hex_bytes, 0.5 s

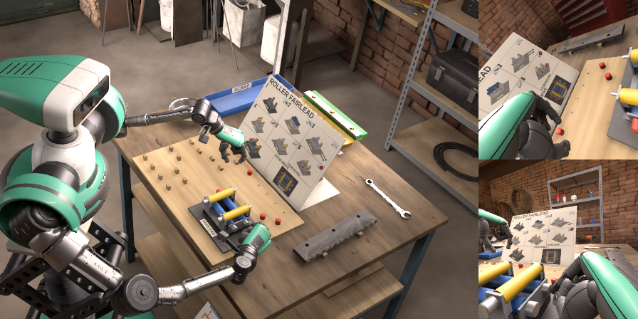R 140 1346 1217, -19 57 80, 76 -43 49, 0, tips 21 44 80, 17 48 125, 6 44 75, -10 40 66, -23 39 59. L 87 1291 1467, 8 100 5, -99 8 7, 16, tips 14 -25 124, 15 -69 125, 7 -43 74, -10 -40 66, -22 -39 59. Base. Camera 1417, 5 66 75, 100 -8 0

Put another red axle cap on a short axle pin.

800800800800800800FF080080080080080080080080080080080080080080080073F7468859204DCB10D48800800800800800800800800800800800800800800800800800800
